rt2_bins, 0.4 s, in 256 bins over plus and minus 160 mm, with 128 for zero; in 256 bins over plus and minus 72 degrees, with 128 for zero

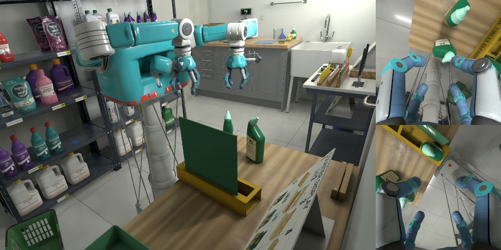R 381 -86 376, 0 0 -100, -99 16 0, 72, tips 0 -43 123, 43 0 123, 0 43 123, -43 0 123. L 435 159 335, 0 -1 -100, 95 -32 0, 55, tips 0 34 123, 34 0 123, 0 -34 123, -35 0 123. Base. Camera 1033 -691 666, -66 61 -44, 70 71 -8

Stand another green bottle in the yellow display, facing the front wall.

0 128 129 128 128 128 128 108 128 128 128 128 128 128 128 128 128 128 128 128 128 128 128 128 128 128 142 128 128 128 128 128 128 128 128 128 128 128 128 147 121 153
